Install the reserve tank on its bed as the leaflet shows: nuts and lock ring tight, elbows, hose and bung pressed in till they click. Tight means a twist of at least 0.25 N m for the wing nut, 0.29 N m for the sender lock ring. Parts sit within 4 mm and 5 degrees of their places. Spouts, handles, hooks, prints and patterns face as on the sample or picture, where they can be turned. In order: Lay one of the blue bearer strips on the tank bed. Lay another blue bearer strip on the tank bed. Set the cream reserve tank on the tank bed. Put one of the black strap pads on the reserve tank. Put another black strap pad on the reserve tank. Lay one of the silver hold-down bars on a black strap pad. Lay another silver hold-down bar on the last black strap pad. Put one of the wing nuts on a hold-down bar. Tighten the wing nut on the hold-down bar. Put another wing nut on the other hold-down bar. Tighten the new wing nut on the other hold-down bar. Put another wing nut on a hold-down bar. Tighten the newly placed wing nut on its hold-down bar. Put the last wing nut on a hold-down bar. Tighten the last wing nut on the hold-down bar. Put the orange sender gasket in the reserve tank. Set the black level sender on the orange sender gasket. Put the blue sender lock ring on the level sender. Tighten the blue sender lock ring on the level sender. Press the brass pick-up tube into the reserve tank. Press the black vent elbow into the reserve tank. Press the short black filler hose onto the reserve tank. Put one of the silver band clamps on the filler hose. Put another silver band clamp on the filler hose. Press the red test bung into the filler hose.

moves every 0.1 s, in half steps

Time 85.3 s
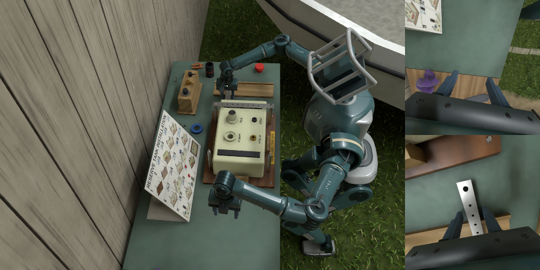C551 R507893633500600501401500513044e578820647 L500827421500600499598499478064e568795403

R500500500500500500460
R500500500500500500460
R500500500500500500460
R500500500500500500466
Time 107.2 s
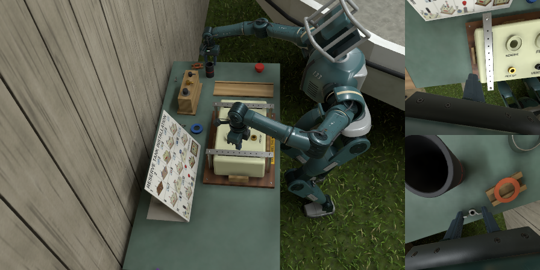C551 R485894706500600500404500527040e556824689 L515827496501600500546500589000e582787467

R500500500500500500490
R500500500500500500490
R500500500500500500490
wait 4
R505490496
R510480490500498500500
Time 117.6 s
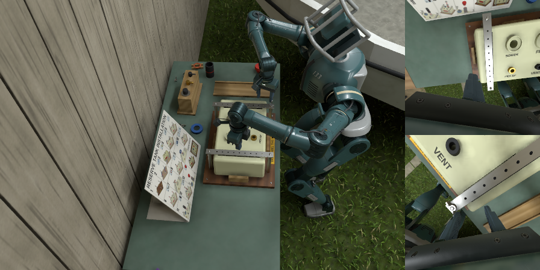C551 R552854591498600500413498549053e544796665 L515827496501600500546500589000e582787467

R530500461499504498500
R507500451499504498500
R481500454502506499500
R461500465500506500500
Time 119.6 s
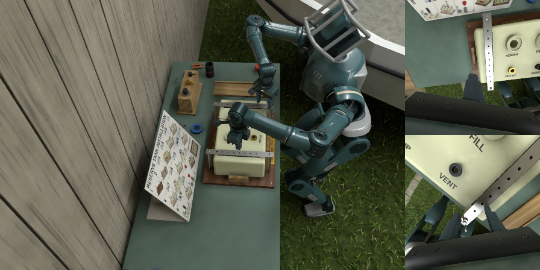C551 R551855582499600501425499566054e542795655 L515827496501600500546500589000e582787467

R553510499
R520508499
R503506500
hold
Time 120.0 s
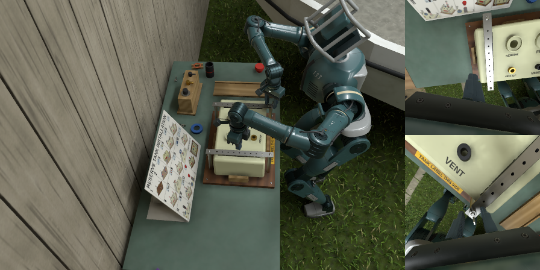C551 R558857581499600501425499566036e542795654 L515827496501600500546500589000e582787467

hold
R500500500500500500464
hold
hold
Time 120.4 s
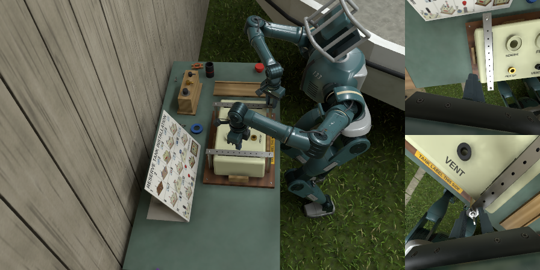C551 R558857581499600501425499566022e542795654 L515827496501600500546500589000e582787467

hold
hold
hold
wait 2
R500500500500524500500
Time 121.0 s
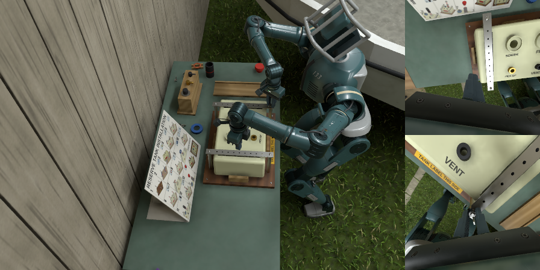C551 R558857582499600501425499566016e542795654 L515827496501600500546500589000e582787467

R500500500500550500500
R500500500500562500500
R500500500500562500500e504482499
R500500500500562500500
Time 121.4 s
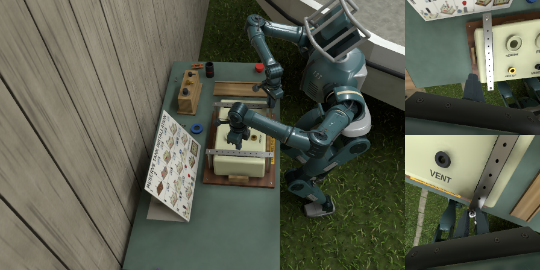C551 R558857582499600501457499590015e543793654 L515827496501600500546500589000e582787467

R500500500500558500500
R500500500500548500500
R500500500500534500500
R500500500500522500500
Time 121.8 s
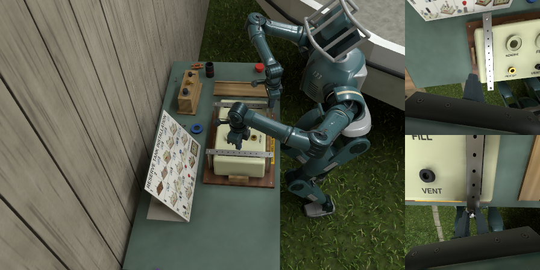C551 R558857582499600501489499599015e543791654 L515827496501600500546500589000e582787467

R500500500500514500500
R500500500500496500500
hold
hold
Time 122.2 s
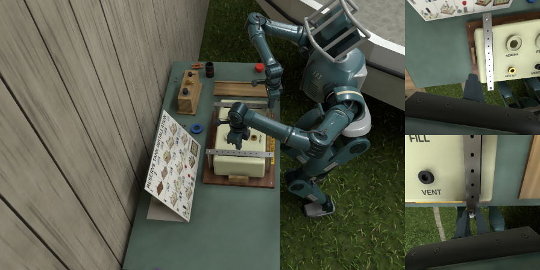C551 R558857582499600501490499600015e543791654 L515827496501600500546500589000e582787467

R500500500500500500500
hold
R500500500500500500519
hold
hold
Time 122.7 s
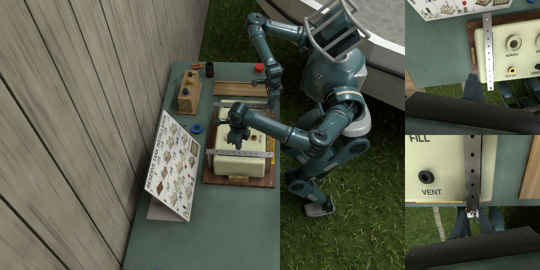C551 R558857582499600501490499600031e543791654 L515827496501600500546500589000e582787467

hold
hold
hold
R500494500
R500476500
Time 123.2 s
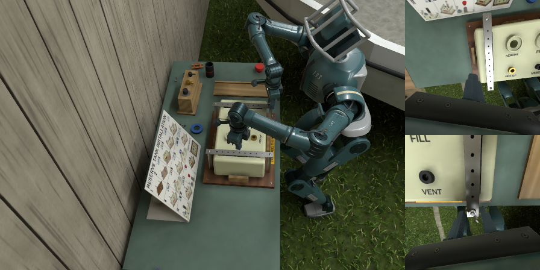C551 R558856582499600501490499600034e543791654 L515827496501600500546500589000e582787467

R500458500500500500524
R500450500
R500456500
R500476500
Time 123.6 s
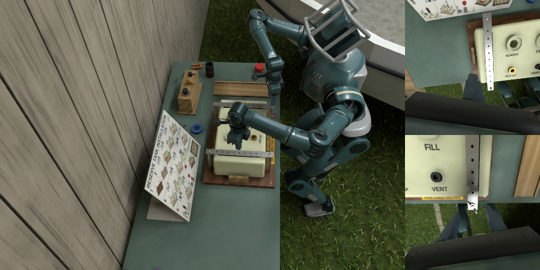C551 R558846582499600500490499600058e545786655 L515827496501600500546500589000e582787467

hold
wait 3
B500500501
B501503508
B504507520
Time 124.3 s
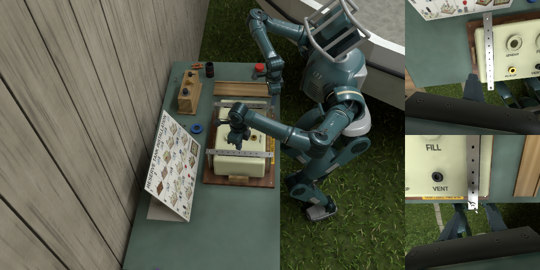C551 R558846581499600500490499599058e544786654 L515827495501600500546500589000e583787466

R499500498 B506511533
B508515544
B509518554
B511521563
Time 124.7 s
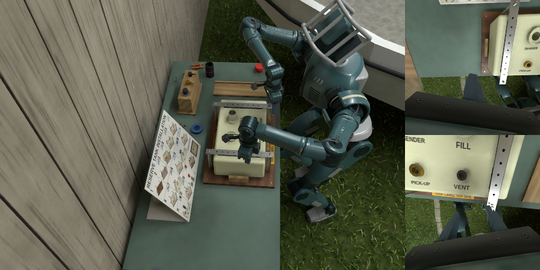C551 R556846565499600500477499597058e534786636 L525827474501600500534500594000e595787455

B512523570
B512525574
B512526577
B513526577
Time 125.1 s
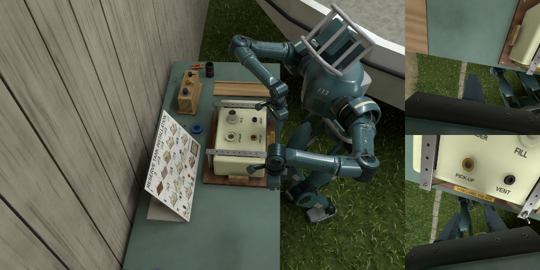C551 R558846538499600500457499590058e521786602 L548827443501600500513500599000e621787439

B513526576
B512525572
B511522567
B509519559
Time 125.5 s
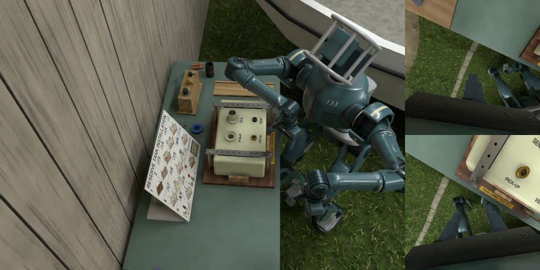C551 R567846512499600500438499579058e516786567 L577828416500600500491500600000e648787429

B508516550
B507513538
B505509527
B502505514
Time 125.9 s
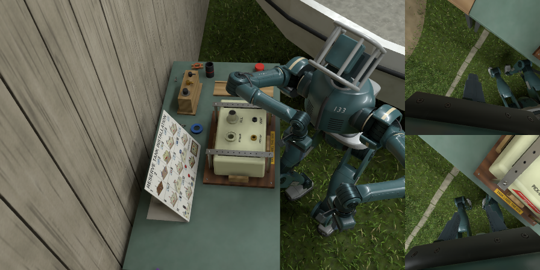C551 R573846498499600500429499570058e517786547 L595828405500600500479500598000e665787426

hold
hold
hold
hold
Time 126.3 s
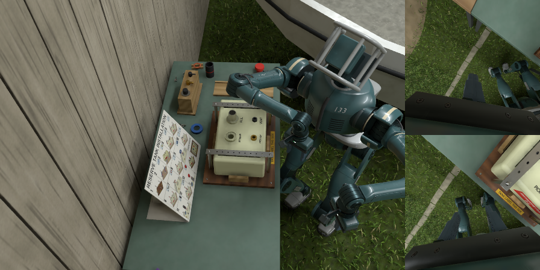C551 R574846498499600500429499570058e517786546 L596827405501600500479500598000e666787426

hold
R491500508
R479502515500498500500
R460502530500496500500
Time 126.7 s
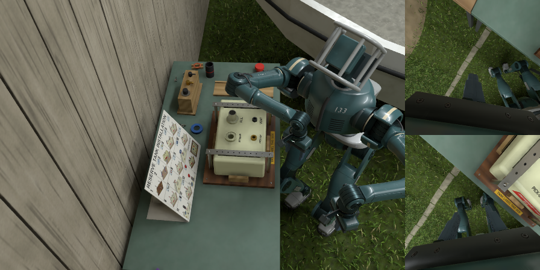C551 R572847499499600500428499570058e515787548 L596827404501600500479500598000e666787426

R444504542500496500500
R429504552500494500500
R418504558500494500500
R415504561500494500500
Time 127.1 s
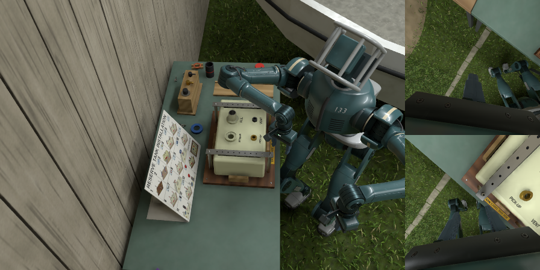C551 R557847510499600499426500567058e508790566 L596827404501600500479500598000e666787426

R415506563501494502500
R417506562501492502500
R417504562500492500500
R415504561500494500500e507522605
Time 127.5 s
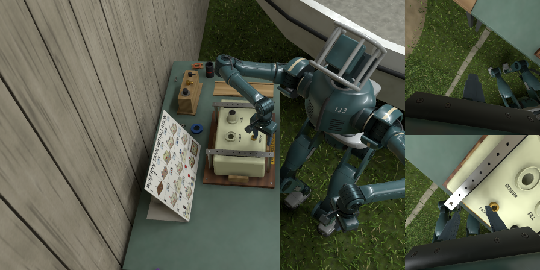C551 R539848524499600499422500563058e504797590 L596827404501600500479500598000e666787426

R414504562501494502500e515518598
R414504562501494502500
R415504561501492502500
R417506562501492502500
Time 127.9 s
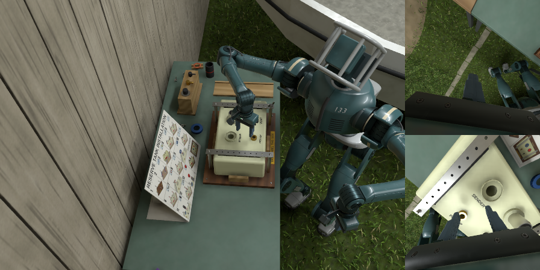C551 R521849537499600500419499559058e508802610 L596827405501600500479500598000e666787426

R417506562500494500500
R414504562500494500500
R415504561501492502500
R415504561501492502500
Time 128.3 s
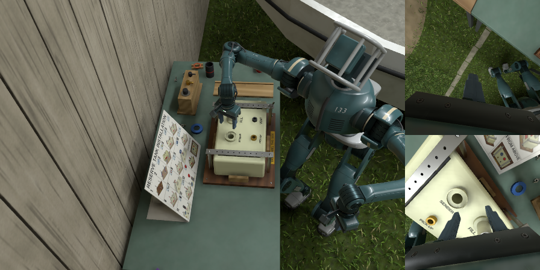C551 R503850550500600500416500555058e514807624 L596827405501600500479500598000e666787426

R415506561500494500500
R415508561500494500500
R418512561501492502500
R421522558501492502500
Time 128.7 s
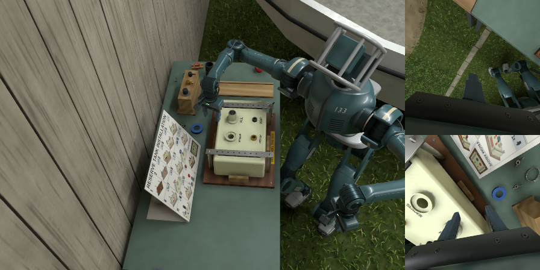C551 R485852563500600500414500550058e518809630 L596827405501600500479500598000e666787426

R426534555501494502500
R429550549500494500500
R434560548
R435566547501496502500
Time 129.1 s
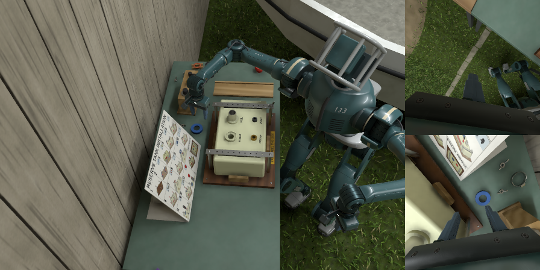C551 R470862575501600500412501547058e519811631 L596827404501600500479500598000e666787426

R435568547501494502500
R434568546500494503500
R436566544498494501500e485500479 Le500500500
R443560541500494500500
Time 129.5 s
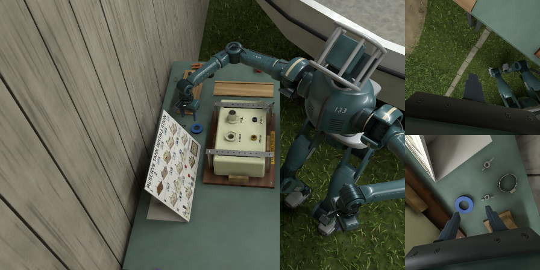C551 R456877585501600500410501543058e517812627 L596827405501600500479500598000e666787426

R452550533
R466538525501498502500
R479522515500498503500
R489510506
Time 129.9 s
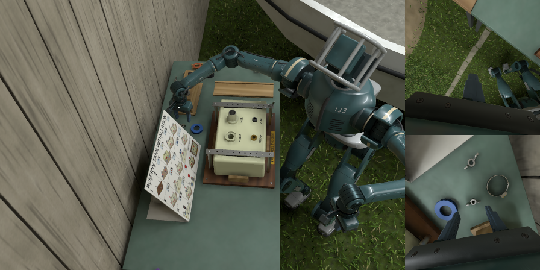C551 R448885591500600500409500541058e514813623 L596827404501600500479500598000e666787426

hold
hold
hold
hold
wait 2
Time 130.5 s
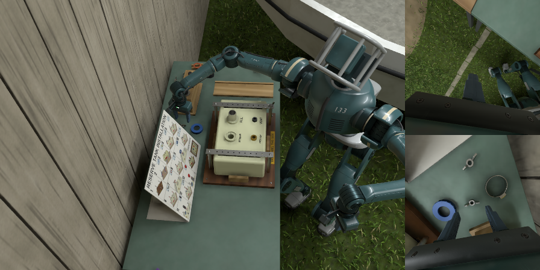C551 R447885591500600500409500541058e513813622 L596827404501600500479500598000e666787426

R497506497
R498512494500498500500
R495522491
R495530491
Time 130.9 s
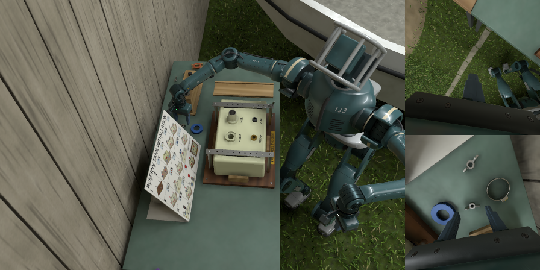C551 R447889589500600500408500540058e513814621 L596827405501600500479500598000e666787426

R497532493
R497528497
R499518498
R500510500
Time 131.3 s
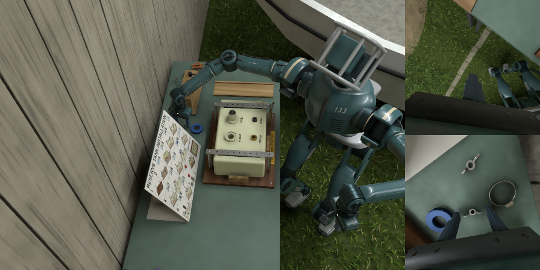C551 R446894588500600500408500540058e511816618 L596827405501600500479500598000e666787426

R500504500
hold
hold
R500500500500498500460
R500500500500498500460
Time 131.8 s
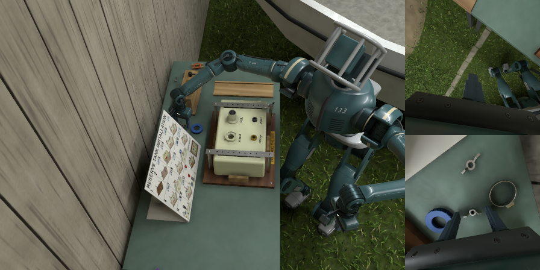C551 R446894589500600500408500540053e511816618 L596827404501600500479500598000e666787426

R500500500500500500460
R500500500500502500460
R500500500500500500490
R500500500500500500490
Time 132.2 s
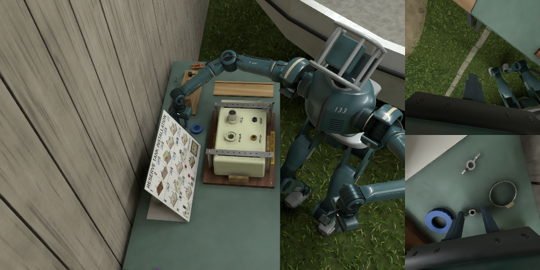C551 R446894589500600500408500540039e511816618 L596827404501600500479500598000e666787426

R500500500500500500490
hold
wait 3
R502488499
R505474496500498500500
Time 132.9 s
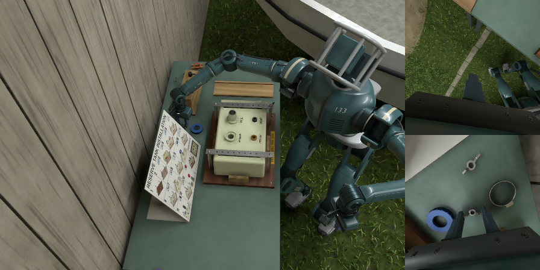C551 R446893588500600500408500540039e511815619 L596827404501600500479500598000e666787426

R512452490500494500500
R519432485500492500500
R526416479500488500500
R535408474500484497500
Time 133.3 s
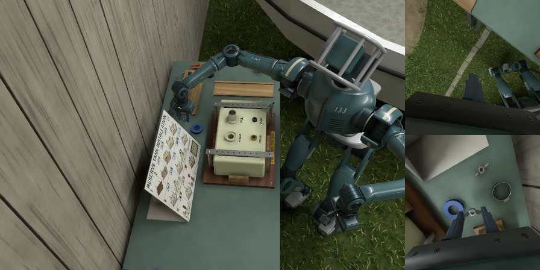C551 R451877585499600500405499533039e514812624 L596827405501600500479500598000e666787426

R542410466500480497500
R550420460500478500500
R560436454500474500500
R570450446502468499500
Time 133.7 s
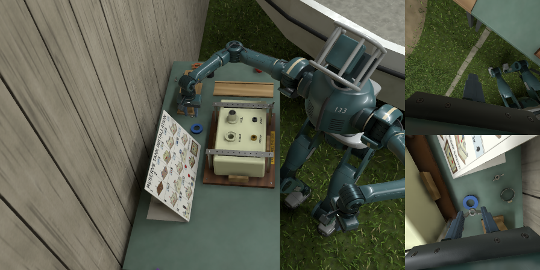C551 R463861576499600500401499515039e517810628 L596827405501600500479500598000e666787426

R576460441500466497500
R581464437499464498500
R582468436499462498500e498488494
R584470435499462498500e493482485
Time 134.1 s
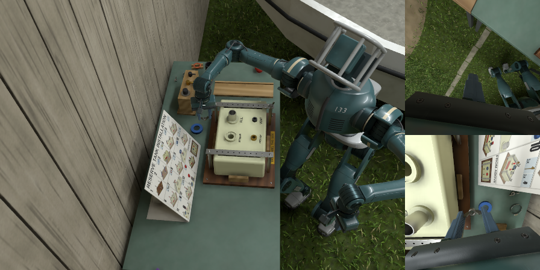C551 R480854563499600500401499488039e517809628 L596827405501600500479500598000e666787426

R582474433499464498500e486488480
R585478434499462498500e483492473
R585482434500462497500e480484465
R585486434502462499500
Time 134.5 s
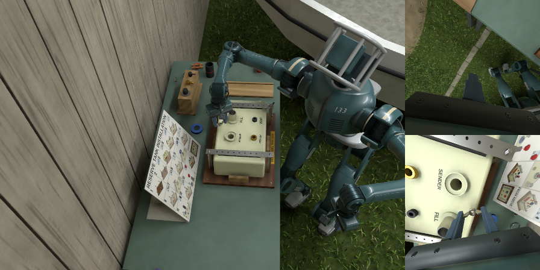C551 R498849549499600500408499461039e514806622 L596827405501600500479500598000e666787426

R585490434500462500500
R585494434499462498500
R585496434499462498500
R585498434499462498500
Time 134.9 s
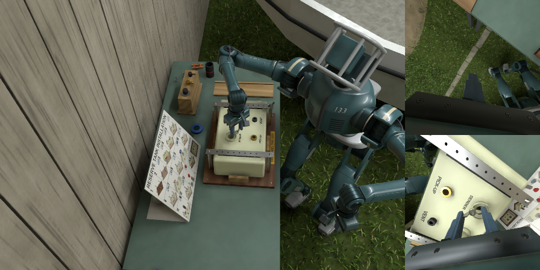C551 R517848534499600500423499436039e508802610 L596827405501600500479500598000e666787426

R584498435499462498500e480476418
R584496435499462498500e484474413
R585496434500462500500e487474405
R584498435500462500500e494478400
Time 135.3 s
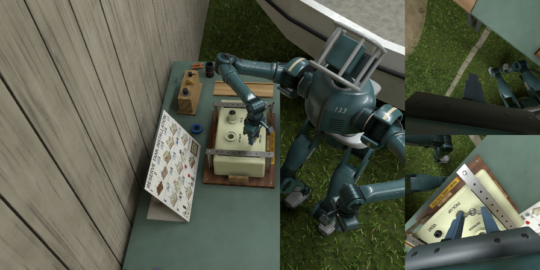C551 R535847520498600500444499417039e504797591 L596827405501600500479500598000e666787426

R575498440499466498500e501482406
R562498450499472498500
R546498465499480498500
R528498477499486498500
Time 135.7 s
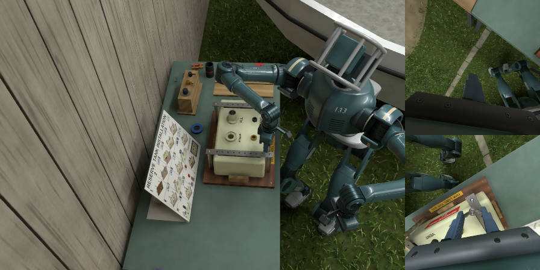C551 R547847511499600500461500408039e505794574 L596828404501600500479500598000e666787426

R512500490
hold
R500500500
R500500500
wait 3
R502504499
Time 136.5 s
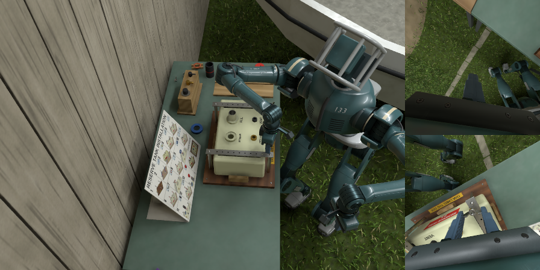C551 R548847510499600500462499407039e505794572 L596827404501600500479500598000e666787426

R503508497
R506514498
R506520498
R506520498
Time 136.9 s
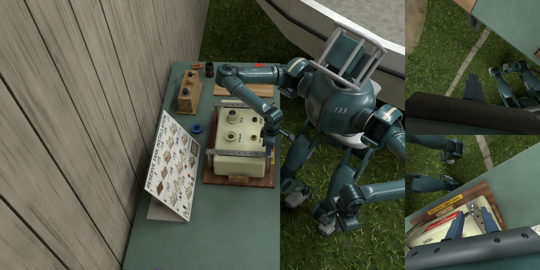C551 R549851509499600500462500407039e505795570 L596827404501600500479500598000e666787426

R503518497
R500516500
R500514500
R500510500
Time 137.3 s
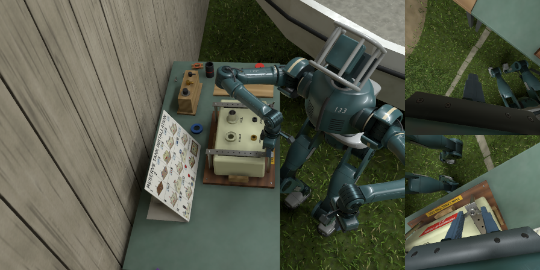C551 R549854509499600500462499407039e505797570 L596827405501600500479500598000e666787426

R500506500
hold
hold
R502500499500538500500
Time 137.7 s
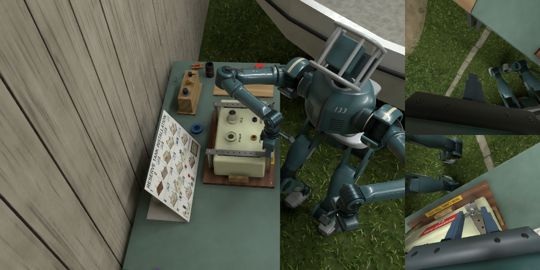C551 R549854509499600500460499408039e505797570 L596827405501600500479500598000e666787426

R502500499500578500500e503484500
R502500499500594500500
R502500499500590500500
R502500499500566500500
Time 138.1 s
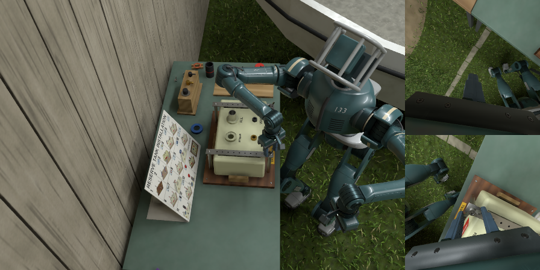C551 R549854509499600500416499446039e506795570 L596827405501600500479500598000e666787426

R502500499500536500515
R502500499500516500500
hold
hold
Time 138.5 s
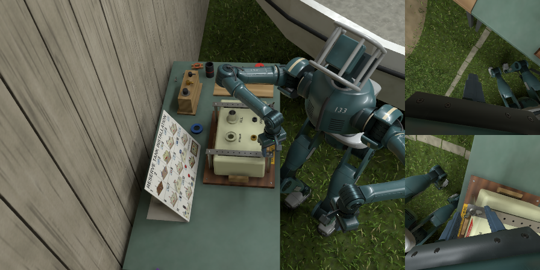C551 R549854509499600500408499461054e506794570 L596827404501600500479500598000e666787426

R499500496
R501498476500502500500
R499496457
R475498456500504500500
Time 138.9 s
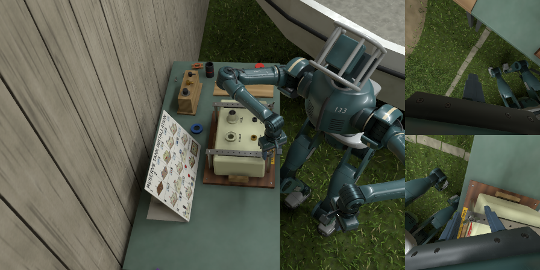C551 R549854503499600500407499463054e507794566 L596827404501600500479500598000e666787426

R449500469500506500500
R442500495500506500500
R448500519500506500500
R463500537500506500500
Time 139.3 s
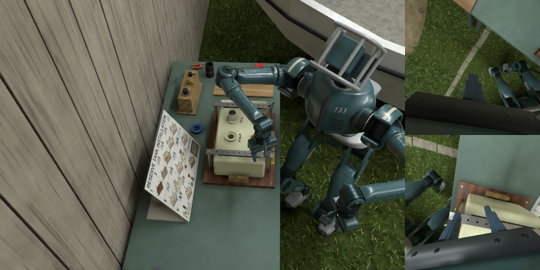C551 R538854503500600500406500467054e505796569 L596827404501600500479500598000e666787426

R482502548500506500500e494496553
R506500552501506502500e497492544
R529500546501506502500
R545500518500504500500
